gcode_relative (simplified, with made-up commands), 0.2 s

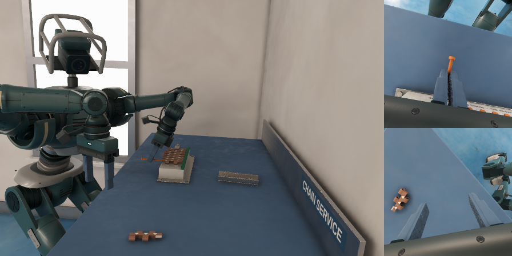R 425 -289 119, 1 1 -100, -99 15 -1, 70. L 336 86 57, -39 -16 -91, -38 93 -1, 4. Base. Camera 968 -861 446, -42 88 -23, 89 45 5

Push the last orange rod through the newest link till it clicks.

T2 G91 G1 X8.3 Y4.2 Z-0.5 A0.0 B0.0 C0.0 S0.0
